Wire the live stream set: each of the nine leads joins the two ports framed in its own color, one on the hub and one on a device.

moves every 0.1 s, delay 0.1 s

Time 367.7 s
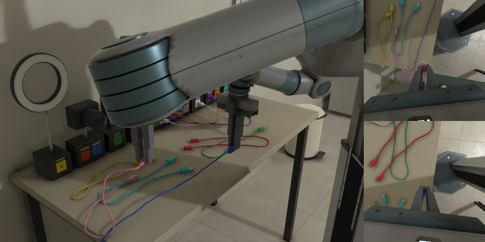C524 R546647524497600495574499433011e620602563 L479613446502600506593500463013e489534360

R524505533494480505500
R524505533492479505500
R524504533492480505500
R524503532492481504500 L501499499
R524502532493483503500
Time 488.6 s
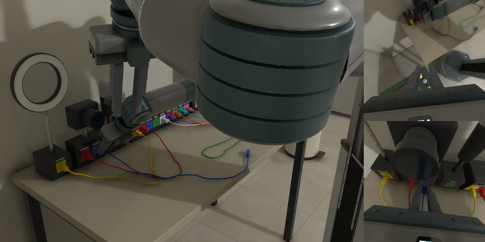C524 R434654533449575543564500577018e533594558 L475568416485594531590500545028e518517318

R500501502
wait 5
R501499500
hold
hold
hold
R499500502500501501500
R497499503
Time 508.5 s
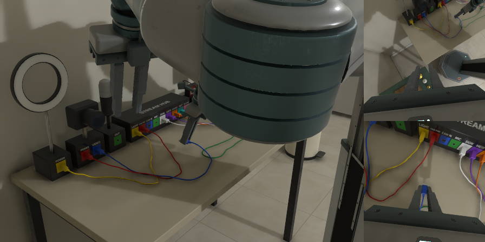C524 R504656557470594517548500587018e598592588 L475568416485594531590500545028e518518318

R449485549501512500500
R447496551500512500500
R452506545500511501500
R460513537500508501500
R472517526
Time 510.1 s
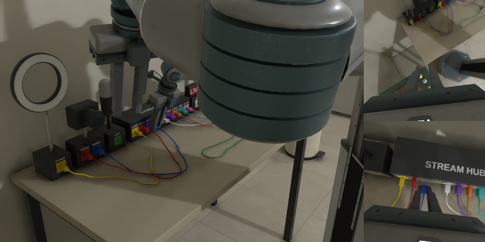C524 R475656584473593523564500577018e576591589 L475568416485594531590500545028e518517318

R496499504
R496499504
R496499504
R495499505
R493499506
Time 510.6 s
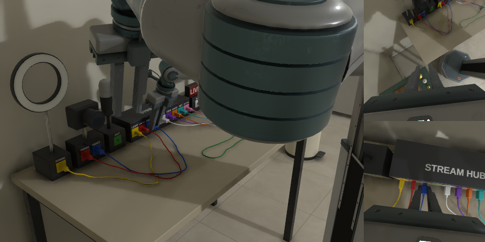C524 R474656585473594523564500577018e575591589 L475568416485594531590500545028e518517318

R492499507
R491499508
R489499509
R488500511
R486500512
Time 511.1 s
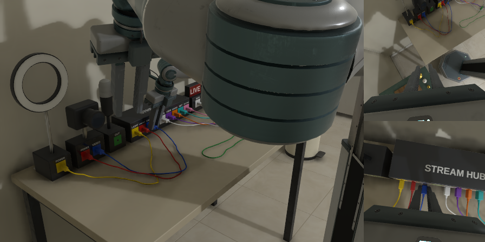C524 R474656585475594521564500577018e573591589 L476568416485594531590500545028e518517318

R487500512
R488499511
R500500501500500500500
hold
hold
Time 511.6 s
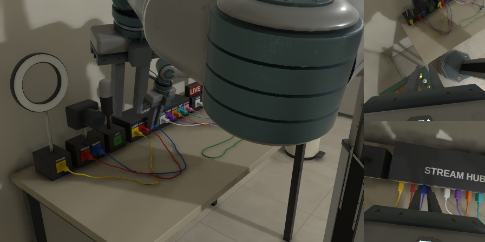C524 R473656586475595521564499577018e572590589 L476568415485594531590500545028e518517318

hold
hold
hold
R500500501500500500510
R500499501500500500509
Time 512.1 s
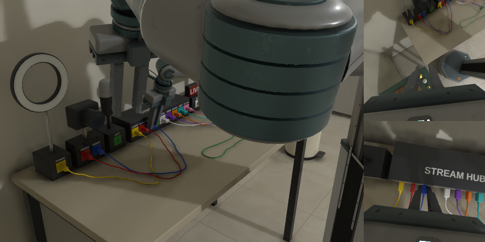C524 R473656586475595521564499577018e572591590 L475568416485594531589500545028e518517318

R501495500
R503490498
R506482496
R509477495
R518474496500503500500
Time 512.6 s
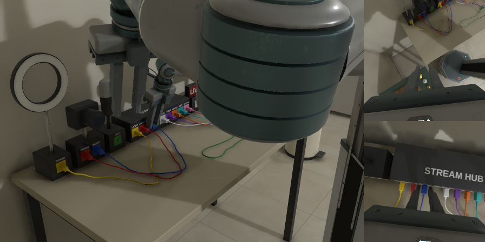C524 R473655586476595521564499577027e573590590 L475568416485594531590500545028e518517318

R529476497500506501500
R546482500500513501500
R561490503500519501500
R573496507501527500500
R579500508501532500500e555507488
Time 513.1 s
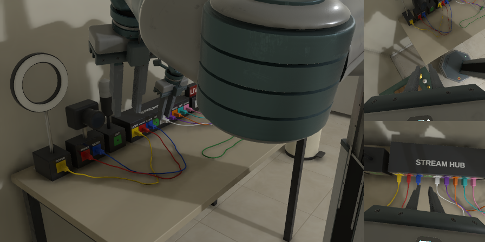C524 R487645585477594524573500568027e584589593 L475568416485594531590500545028e518517318

R581501509502537500500e555510481
R582502510502541500500e554511475
R583503510502544500500e553513468
R583503510502545500500e551513463
R584503510502545500500e550511460
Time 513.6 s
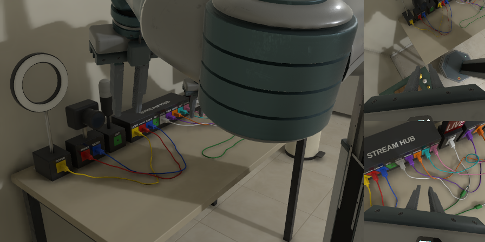C524 R516645588490594533596501528027e608593585 L475568416485594531590500545028e518517318

R584503510502545499500e548509458
R584503509502544499500e547505458
R583503509502541498500e545502458
R582504509502537498500e545497460
R578504509502532498500e544493463
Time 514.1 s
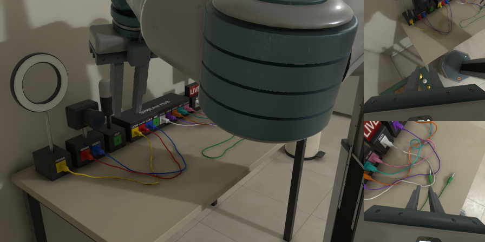C524 R554647592514593533592501460027e629595567 L475568416485594531590500545028e518517318

R569507507502526499500e540490468
R557510506501519499500
R539514504501512499500
R523516503
R510512502
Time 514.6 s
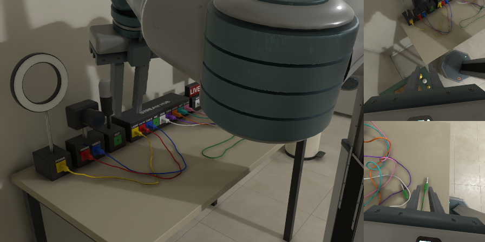C524 R581650595527592527571500430027e645592554 L475568416485594531590500545028e518517318

R504507501
hold
hold
hold
R501507500500501500500
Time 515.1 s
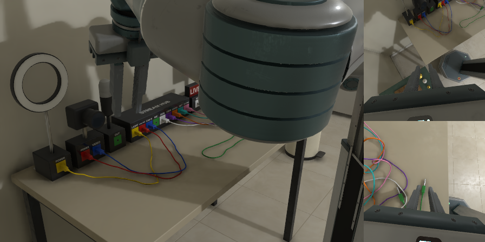C524 R584653595528592527570500429027e646591552 L475568416485594531590500545028e518517318

R500515501500502500500
R500522501500503500500
R500523501500503500500
R500521500e496504497
R500517500
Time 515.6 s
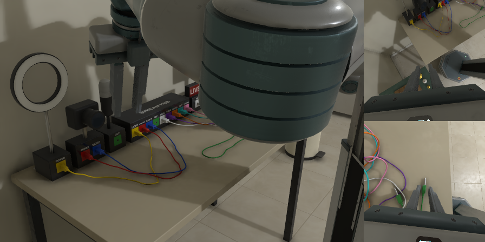C524 R584660595529592526568500427027e645593550 L475568416485594531590500545028e518517318

R500511500
R501506500
hold
R501501500
hold
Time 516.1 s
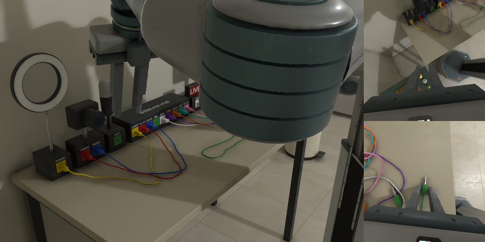C524 R583664595529592526568500426027e644594550 L475568416485594531590500545028e518517318

R501500501500500500473
hold
hold
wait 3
R499490497
R495480493499499501500
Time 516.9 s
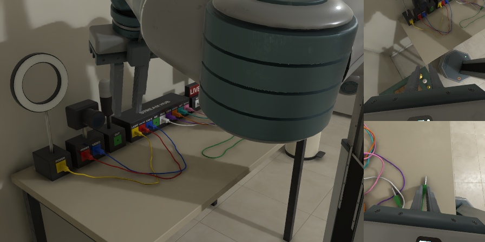C524 R583664595529592526568500426013e644594550 L475568416485594531590500545028e518517318

R486472482498497502500
R476470470497495503500
R465471455496493504500e482512496
R458474447495492504500e476517494
R458479448495492504500e474514501
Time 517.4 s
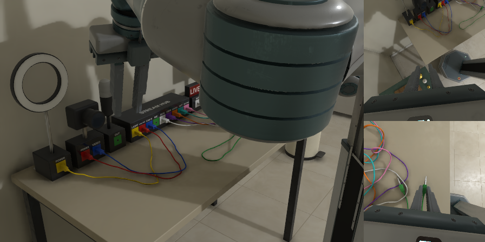C524 R576654587525594525571500430013e642596549 L475568416485594531590500545028e518517318

R462484455495492504500e478502531
R468487461495493504500e479488561
R467489460494492504500e469483577
R460489451492490505500e451487574
R452491442490488505500e435496558
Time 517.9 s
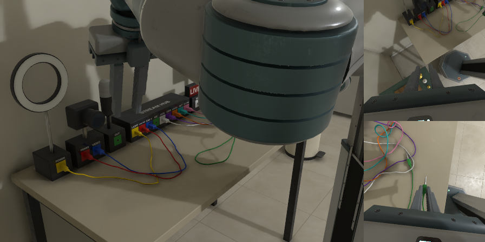C524 R559647567516596523579501439013e632596563 L475568416485594531590500545028e518517318

R446494437489486505500e427506536
R443496436489485505500e426513513
R442498436489484505500e429518495
R441499436490484504500e431521483
R441500436490483504500e432521474
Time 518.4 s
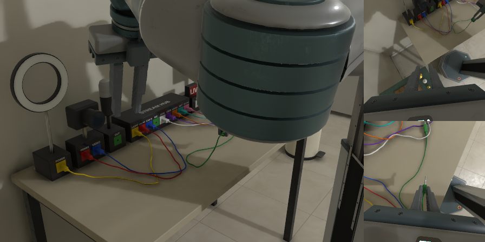C524 R537645542506599512590500456013e604599577 L475568416485594531590500545028e518517318

R440500436491483503500e433519468
R441500436491482503500e434516464
R441499437492482502500e431510466
R442499437493481502500e430504466
R442499437495481501500e425496470
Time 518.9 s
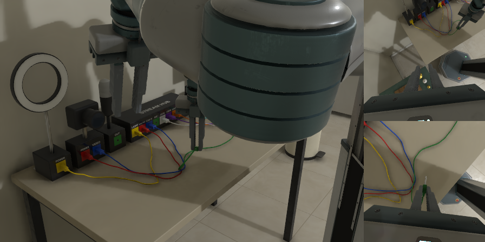C524 R512645516500600501598500479013e575606564 L475568416485594531590500545028e518517318

R442499438497482501500e424490469
R443499439498482501500e427487464
R443499440499482501500e432486456
R444499440501482501500e437483449
R443499439502482501500e439479444
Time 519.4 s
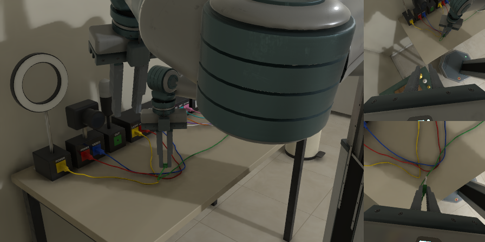C524 R489645493501600497600500503013e544603550 L475568416485594531589500545028e518517318

R443499439504482502500e441474441
R443499440505482503500
R446498455506482503500
R453496485507483504500
R467494521507483505500
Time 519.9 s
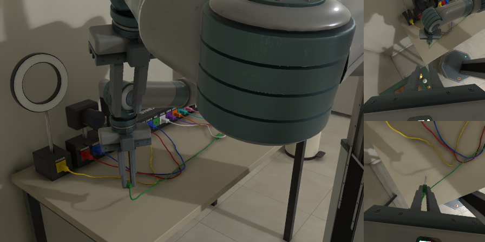C524 R463645465500600504595499532013e519592525 L475568416485594531589500545028e518517318

R487494554508484505500e494492541
R504494574508484506500e506499563
R513494584509485505500e514499573
R516495585509485505500e519497575
R514497585509486505500e522493574
